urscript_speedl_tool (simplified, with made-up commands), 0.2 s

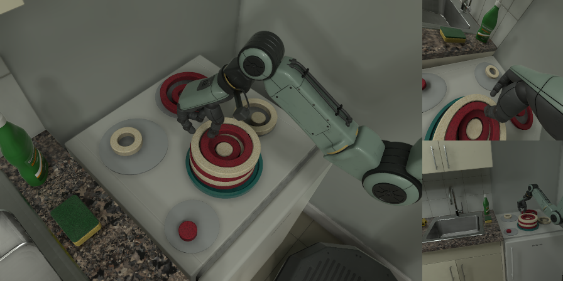R -3 626 478, 7 100 -4, -95 8 29, 15, tips 19 33 149, 20 80 150, 8 52 90, -13 48 80. Base. Camera 1614, 3 81 58, 100 -3 0

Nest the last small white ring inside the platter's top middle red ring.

speedl(in_tool([0.019, 0.227, 0.030, -0.03, 0.00, 0.08]), a=5)
rq_move(224)
set_thumb([0.000, 0.000, 0.000])
set_index([0.000, 0.000, 0.000])
set_middle([0.000, 0.000, 0.000])
set_ring([0.000, 0.000, 0.000])
set_base([0.000, 0.000, 0.00])
